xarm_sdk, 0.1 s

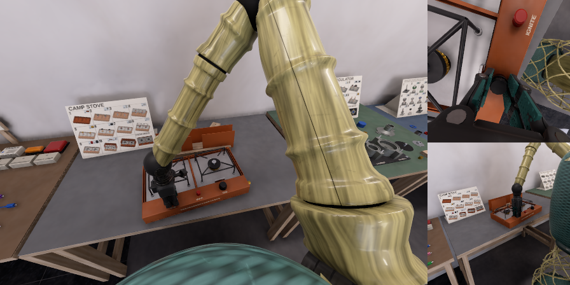R 486 43 84, 0 0 -100, -100 1 0, 31. Base. Head -18 43. Camera 129 -26 694, 70 -23 -68, -31 -95 0
arm.set_servo_cartesian([486.0, 42.8, 84.1, -179.9, 0.2, -90.6])
arm.set_gripper_position(233)
base.move(0.0, 0.0, 0.0)
head.move(-17.9, 42.6)

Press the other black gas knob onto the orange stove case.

arm.set_servo_cartesian([485.8, 42.7, 77.8, -179.9, 0.1, -90.6])
arm.set_gripper_position(172)
